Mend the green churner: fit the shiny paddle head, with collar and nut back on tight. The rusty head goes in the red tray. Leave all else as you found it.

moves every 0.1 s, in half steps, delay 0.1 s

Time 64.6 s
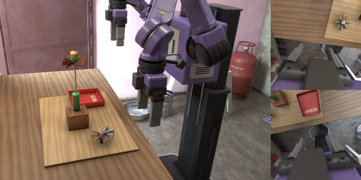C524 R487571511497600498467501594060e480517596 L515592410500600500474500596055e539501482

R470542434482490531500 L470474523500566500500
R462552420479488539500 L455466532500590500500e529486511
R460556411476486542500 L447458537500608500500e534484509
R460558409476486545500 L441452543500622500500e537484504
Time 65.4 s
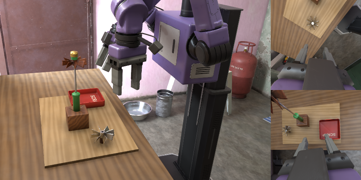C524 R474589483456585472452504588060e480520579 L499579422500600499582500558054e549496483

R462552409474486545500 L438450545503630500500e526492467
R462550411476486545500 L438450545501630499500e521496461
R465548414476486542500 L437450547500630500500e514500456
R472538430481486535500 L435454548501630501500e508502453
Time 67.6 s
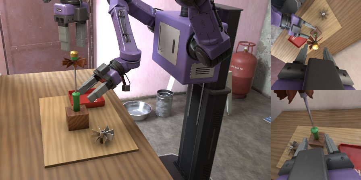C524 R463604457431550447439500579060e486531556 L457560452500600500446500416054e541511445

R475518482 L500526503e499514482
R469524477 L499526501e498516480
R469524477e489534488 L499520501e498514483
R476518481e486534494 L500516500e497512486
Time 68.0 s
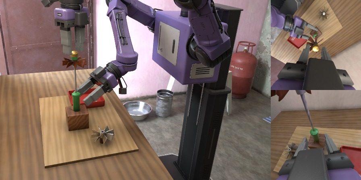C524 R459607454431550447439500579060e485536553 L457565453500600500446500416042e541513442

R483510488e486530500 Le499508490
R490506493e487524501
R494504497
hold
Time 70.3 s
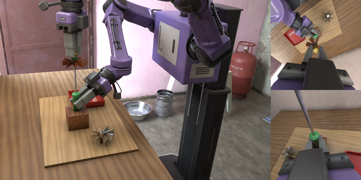C524 R456609451432550447439500579021e483541553 L458566453500600500482500402024e541513442

L500500503501366499500
L499500501501364499500
L499500501500364500500
L500500500500364500500
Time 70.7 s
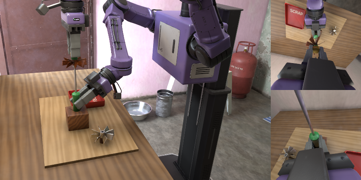C524 R456609451431550447439500579021e483541553 L457566453500600500562500421024e541507451

L500500500500362500500
L500500500500362500500
L500500500499364499500
L500500500499364499500
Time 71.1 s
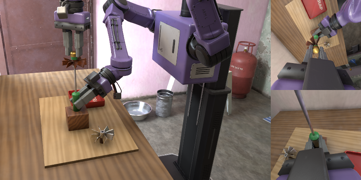C524 R456609451431550447439500579021e483541553 L458566453500600501599500485024e541504458

L500500500499364499500
L500500500499364499500
L500500500499364499500
L500500500500364500500
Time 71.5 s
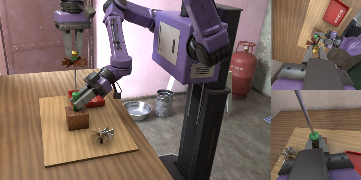C524 R456609451432550447439500579021e483541553 L457566453500600500569500572024e539501471

L501500501500362500500
L500500500500362500500
L500500500500362500500
L500500500501364499500
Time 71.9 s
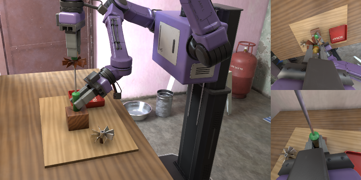C524 R456609451432550447439500579021e483541553 L458566453500600500490500599024e537502479

L500500500500364500500e490506527
L500500500500364500500e494504511
L500500500500364500500e499502501
L500500500500362500500e499500501
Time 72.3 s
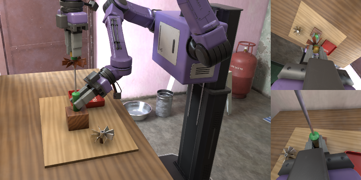C524 R456609451432550447439500579021e483541553 L457566453500600500418500558024e535503483

L500500500500362500500e500500500
L500500500500362500500e500500500
L500500500500364500500e499500501
L500500500500364500500e500500500
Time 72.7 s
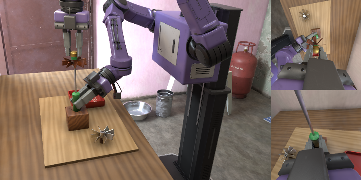C524 R456609451432550447439500579021e483541553 L457566453500600500401500486024e535503483

L500500500500362500500
L501500501500372500500
L500500500500392500500
L499500501500424500500
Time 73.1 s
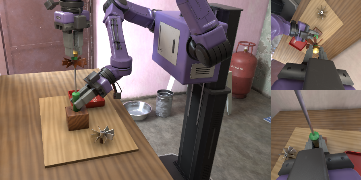C524 R456609451431550447439500579021e483541553 L458566453500600500449500414024e534504486

L500500500500458500500
hold
hold
hold
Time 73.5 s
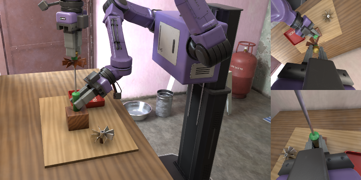C524 R456609451431550447439500579021e483541553 L458566453500600500466500406024e534504487

L500500500500502500513
hold
hold
hold
L499500501500504500500
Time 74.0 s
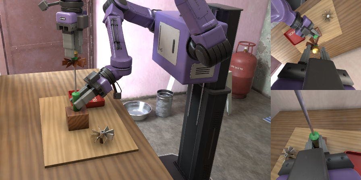C524 R456609451432550447439500579021e483541553 L458566453500600500465500406037e534504487

L499500501500524500500
L500500500500552500500
L501500501500586500500
L501500499500612500500
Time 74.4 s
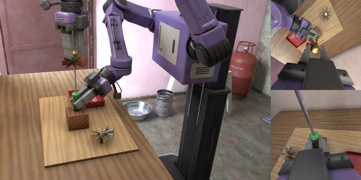C524 R456609451432550447439500579021e483541553 L457566453500600500448500415037e534504486

L500500500500628500500
L500500500500632500500
L500498500500632500500
L500500500500632500500
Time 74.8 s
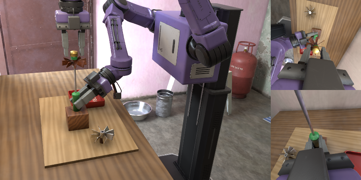C524 R456609451432550447439500579021e483541553 L458566453500600500401500487037e537502478

L500498500500632500500
L500500500500632500500
L500500500500632500500
L500500500500632500500
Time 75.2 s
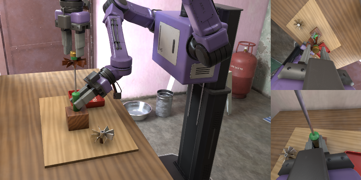C524 R456609451432550447439500579021e483541553 L457566453500600500423500564037e539502469

L500500500500632500500
L501500501500632500500
L501500501500632500500
L500500500500630500500e504520441
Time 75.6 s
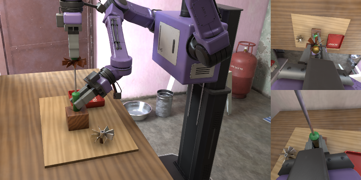C524 R456609451432550447439500579021e483541553 L458566453500600500496500600037e541503460

L500500500500630500500
L500500500500632500500
L500500500500632500500
L499500501500632500500
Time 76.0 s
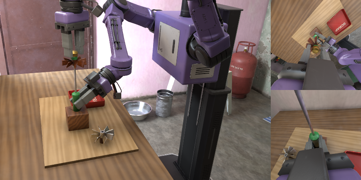C524 R456609451432550447439500579021e483541553 L458566453500600500571500571037e541507450

L500500500500632500500
L500500500500632500500e495534452
L500500500500632500500
L500500500500630500500
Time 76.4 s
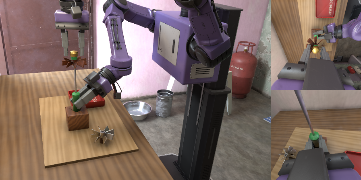C524 R456609451432550447439500579021e483541553 L457566453500600500600500506037e541512444

L501500501500630500500
L501500501500630500500e492540466
L500500500500632500500
L500500500500632500500
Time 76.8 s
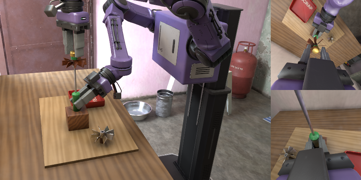C524 R456609451432550447439500579021e483541553 L458566453500600500572500431037e540518437

L499500501500632500500
L500502503500632500500
L499500501500632500500e486542477
L500500500500628500500
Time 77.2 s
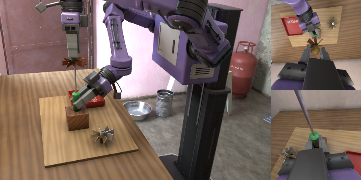C524 R456609451432550447439500579021e483541553 L458566453500600500498500400037e538525433

L500500500501614499500
L500500500500592500500
L500500500500556500500
hold
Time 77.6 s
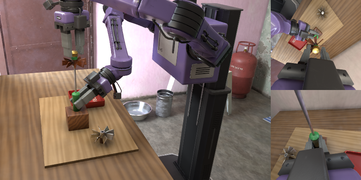C524 R456609451432550447439500579021e483541553 L457566453500600500433500426037e535532429

hold
hold
L500500500500500500463
hold
hold
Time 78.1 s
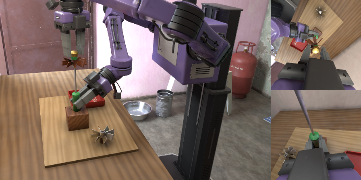C524 R456609451432550447439500579021e483541553 L458566453500600500431500427028e535532429

hold
L500500500500494500500
L500500500500474500500
L500500500500444500500
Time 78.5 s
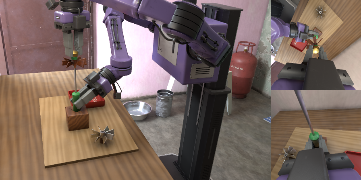C524 R456609451432550447439500579021e483541553 L458566453500600500435500424024e535531429

L500500503500410500500
L500500503500384500500e510470513
L499500501500370500500
L500500500500364500500
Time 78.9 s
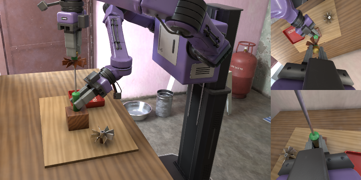C524 R456609451432550447439500579021e482541553 L458566453500600500494500400024e537526431

L500500500500362500500
L500500500500362500500e512462524
L500500500500364500500
L500500500500364500500
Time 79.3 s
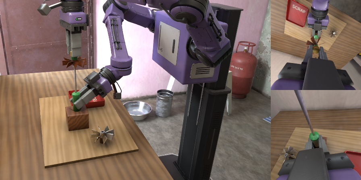C524 R456609451432550447439500579021e483541553 L458566453500600500564500423024e539520435

L500500500500364500500
L500500500500362500500e506466538
L500500500500364500500
L500500500499364499500
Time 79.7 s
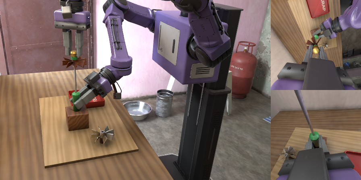C524 R456609451431550447439500579021e483541553 L458566453500600500600500498024e541514441

L500500500499364499500
L500500500499362499500
L500500500500364500500e499472548
L500500500500364500500
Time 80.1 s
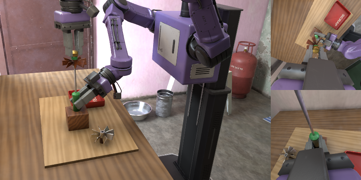C524 R456609451432550447439500579021e483541553 L458566453500600500558500581024e541506452

L500500500500364500500
L500500500499362499500
L499500501499364499500
L500500500499364499500
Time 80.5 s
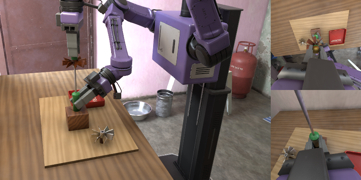C524 R456609451432550447439500579021e483541553 L458566453500600500477500597024e540503462

L500500500500364500500
L500500500500362500500e492494549
L500500500500364500500
L500500500499364499500
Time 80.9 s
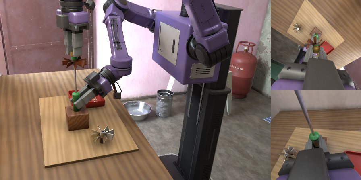C524 R456609451432550447439500579021e483541553 L457566453500600500411500546024e539501472

L500500500499364499500
L500500500499362499500
L501500501499364499500
L501500501499366499500
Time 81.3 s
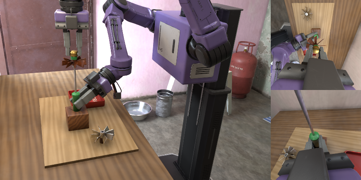C524 R456609451432550447439500579021e482541553 L457566453500600500404500473024e537502478

L501500501499382499500
L500500500500404500500
L500500500500442500500
hold
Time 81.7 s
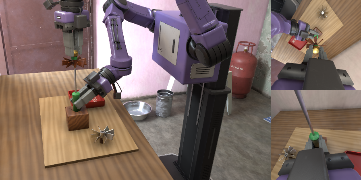C524 R456609451432550447439500579021e482541553 L457566453500600500444500417024e535503485

hold
hold
L500500500500500500513
hold
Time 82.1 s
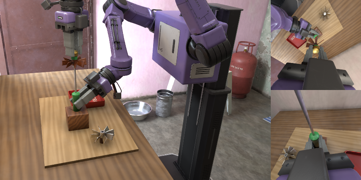C524 R456609451432550447439500579021e483541553 L457566453500600500449500414037e534503486

hold
hold
L500500500500504500500
L500500500500526500500
L500500500500556500500
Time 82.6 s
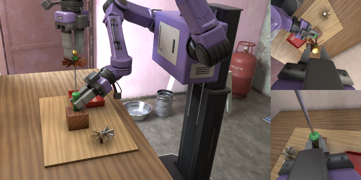C524 R456609451432550447439500579021e483541553 L457566453500600500445500416037e534503486

L500500500500592500500
L500500500500616500500
L500500500500632500500
L500500500500636500500
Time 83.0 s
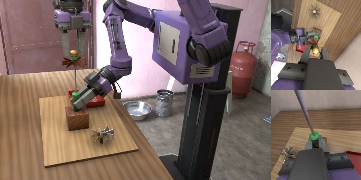C524 R456609451432550447439500579021e483541553 L457566453500600500406500467037e536502480

L500498500500638500500
L500498500500636500500
L500500500500636500500
L500500500500636500500
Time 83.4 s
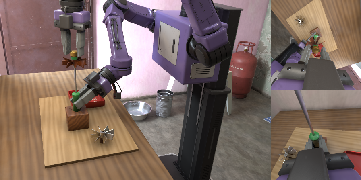C524 R456609451432550447439500579021e483541553 L457565453500600500409500541037e538501474

L500500500500638500500
L500500500500638500500
L501500501500638500500
L501500501500636500500
